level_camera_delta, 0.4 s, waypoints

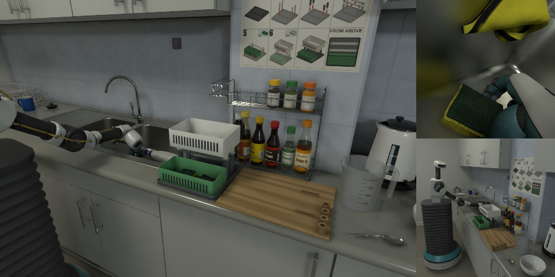R -422 678 1305, -16 99 6, -5 -7 100, 60, tips 15 8 124, 23 83 125, 6 83 125, -10 40 67, -22 39 60. Base. Camera 1376, 0 38 92, 100 1 0

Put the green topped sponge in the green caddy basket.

R500500500500501501483t500501500i500490500m500489500r500500500l501500499 B500500500
